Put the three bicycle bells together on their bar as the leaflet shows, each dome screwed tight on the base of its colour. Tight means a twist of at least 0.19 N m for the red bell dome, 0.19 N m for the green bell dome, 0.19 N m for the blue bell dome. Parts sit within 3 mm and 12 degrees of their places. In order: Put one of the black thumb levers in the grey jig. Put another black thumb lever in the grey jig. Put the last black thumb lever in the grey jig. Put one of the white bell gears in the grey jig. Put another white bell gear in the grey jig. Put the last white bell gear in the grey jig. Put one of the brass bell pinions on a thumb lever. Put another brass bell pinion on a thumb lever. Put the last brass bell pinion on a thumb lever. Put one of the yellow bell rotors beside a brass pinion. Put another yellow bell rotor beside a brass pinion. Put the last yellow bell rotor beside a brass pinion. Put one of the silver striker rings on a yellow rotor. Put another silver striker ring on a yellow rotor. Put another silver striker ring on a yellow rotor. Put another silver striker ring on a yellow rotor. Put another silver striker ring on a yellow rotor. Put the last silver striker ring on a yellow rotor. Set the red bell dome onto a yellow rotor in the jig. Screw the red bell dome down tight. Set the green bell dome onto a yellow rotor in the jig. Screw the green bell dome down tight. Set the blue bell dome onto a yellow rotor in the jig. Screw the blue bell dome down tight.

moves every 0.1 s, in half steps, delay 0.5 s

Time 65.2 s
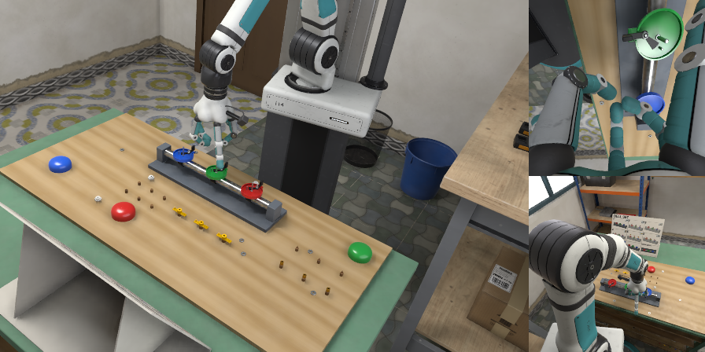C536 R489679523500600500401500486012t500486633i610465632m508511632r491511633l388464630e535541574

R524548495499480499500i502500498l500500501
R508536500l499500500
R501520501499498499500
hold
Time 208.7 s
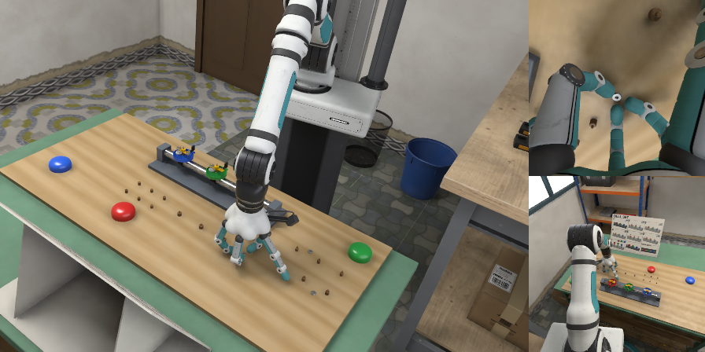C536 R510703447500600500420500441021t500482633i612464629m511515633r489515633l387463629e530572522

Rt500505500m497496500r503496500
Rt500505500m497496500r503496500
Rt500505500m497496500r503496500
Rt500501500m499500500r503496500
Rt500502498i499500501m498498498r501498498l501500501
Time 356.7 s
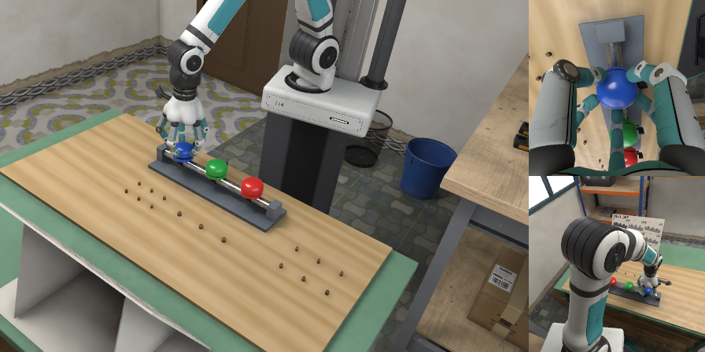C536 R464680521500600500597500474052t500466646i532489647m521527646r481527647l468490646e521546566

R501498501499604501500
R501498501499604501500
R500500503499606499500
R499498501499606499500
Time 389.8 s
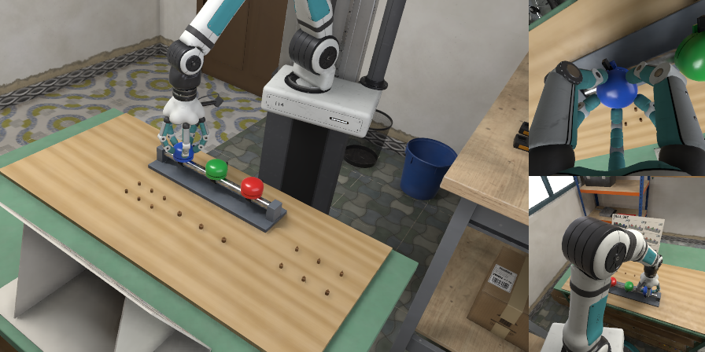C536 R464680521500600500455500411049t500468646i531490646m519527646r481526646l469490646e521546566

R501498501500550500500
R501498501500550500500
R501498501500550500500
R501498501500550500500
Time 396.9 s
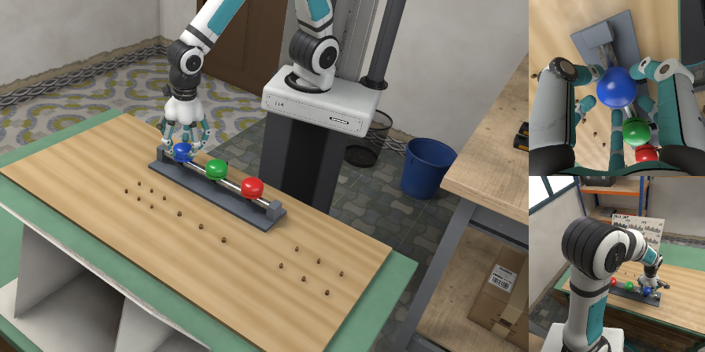C536 R464680521500600500598500480062t500461646i538488646m523532647r477532646l463488646e521546566

R500500503499526501500t500504500i495502500m497496500r502496500l504501500
R501500501500536500500t500504500i496501500m497496500r503496500l504501500
R501498501500546500500t500504500i496501500m499500500r503497500l504501500
R500500500500550500500t500501500i499500500m499499499r501500500l501500500
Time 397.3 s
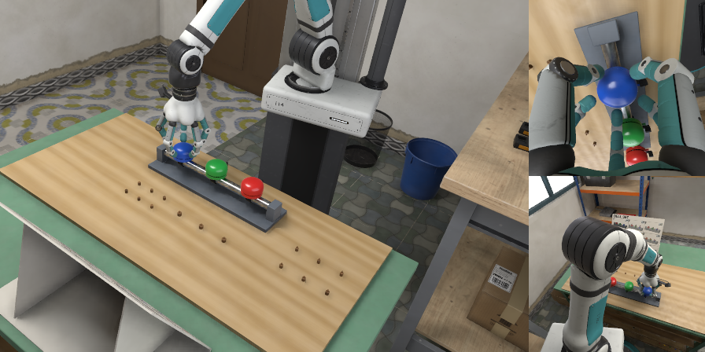C536 R464680521500600500598500480062t500461646i538488646m523531647r477532646l463488646e521547566

R500500503500550500500t500505498i493504497m494493496r504494497l507502497
R501500501500550500500t500509496i487508494m490487494r507487494l513504495
R501500501500550500500t500513495i483508492m489485493r508483492l517505493
R500500500500550500500t500512495i485507494m487487493l516503494
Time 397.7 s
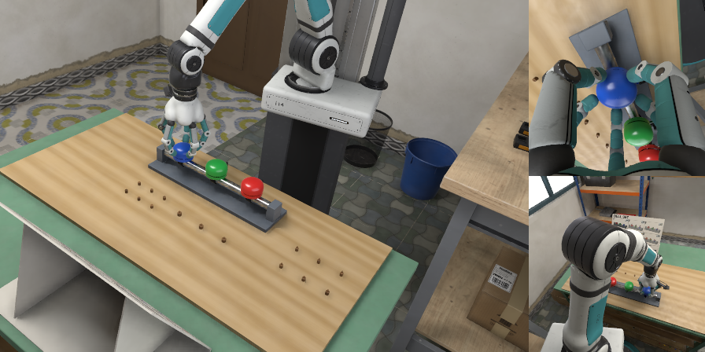C536 R464680521500600500591500459052t500466647i532489646m520527647r480527646l467490647e521546566

R500500500500550500500i487509494m485490493r506484493l517499493
R499500501500552500500i489513494m482493494r503483494l518495494
R500500500500492500500i490516494m480495494r501482494l519492494
R500500500i490518494m478497494r499480494l519489494
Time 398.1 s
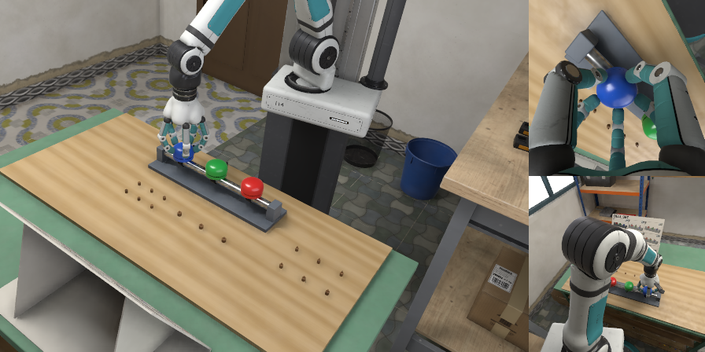C536 R464680521500600500570500429049t500467646i529489645m521524646r483527646l469492646e521546566

hold
Ri490512495r504484494l520493493
Rt500505498i495509497m491498497r501492497l513495495
R499506501t500499501i496500499m500495499r504499499l504504499
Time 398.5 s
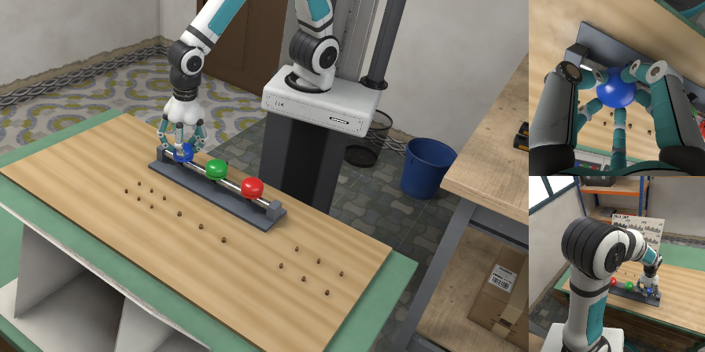C536 R464680521500600501546501411047t500469645i527485645m525520645r486528645l468497645e521546566

R499498501t500490502i505497501m506503501r498507501l494501501
R499482504499498499500t500473504i522491503m517519503r487521503l477495503
R500456508499484499500t500465503i534488502m524530502r479531503l465491502
R503430514500468500500t500471500i530489500m520527500r481526501l470491500
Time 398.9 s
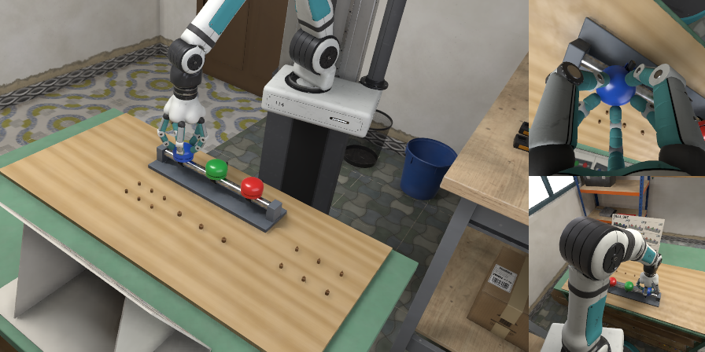C536 R464679521500600500557501418041t500472644i529492645m514525645r481522645l472488645e521546567

R507414520500450500500
R507412522500438500500i508497499
R505428518500446500500
R503448514500462500500t500499500
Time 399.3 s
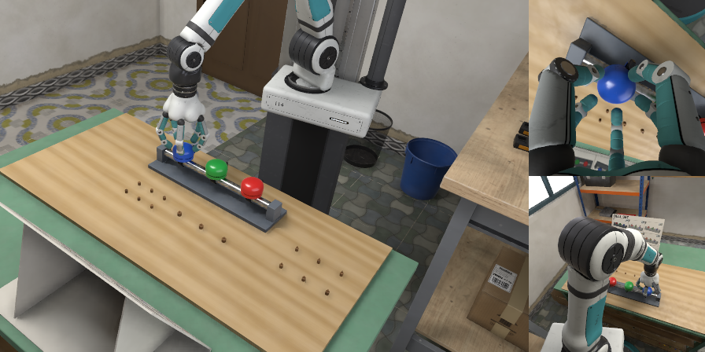C536 R464675521500600500560500420083t500448648i546485648m528539648r471539648l453485648e524545569

R502470507500482500500
R500486503
hold
hold
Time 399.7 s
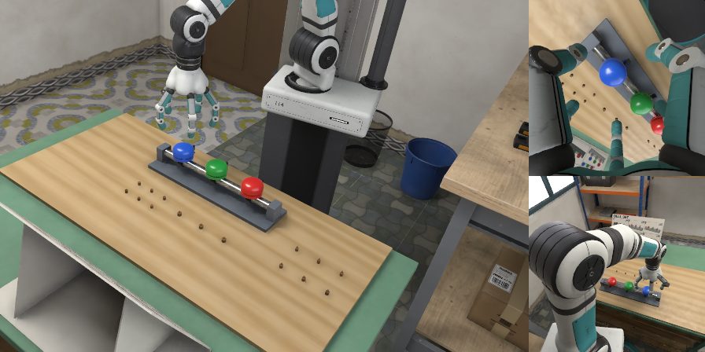C536 R465658525500600500586500449119t500433647i564479647m540555646r460554647l436479647e534541577

hold
hold
hold
hold
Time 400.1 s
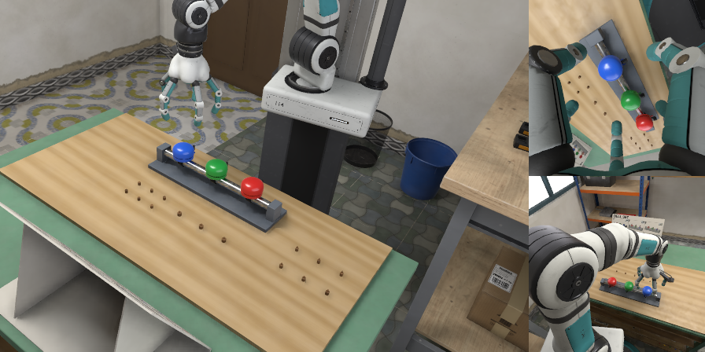C536 R465654526500600500590500456120t500432647i564479647m540555646r460555647l436479646e536541579

hold
hold
hold
hold
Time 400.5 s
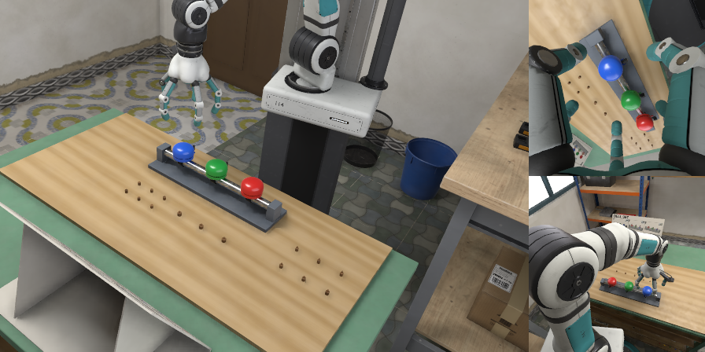C536 R465654526500600500590500456120t500432647i564479647m540555646r460555647l436479646e536541579

hold
hold
hold
hold
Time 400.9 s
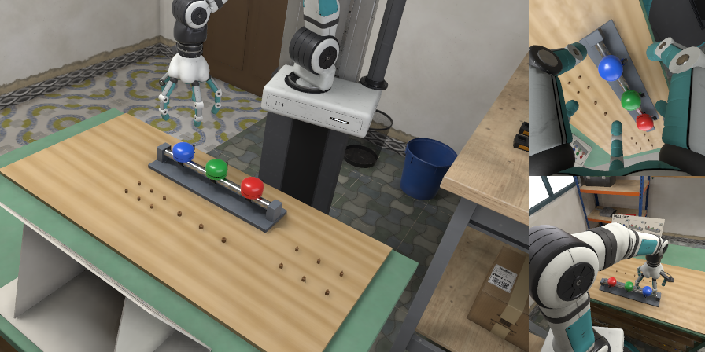C536 R465654526500600500590500456120t500432647i564479647m540555646r460555647l436479646e536541579

done
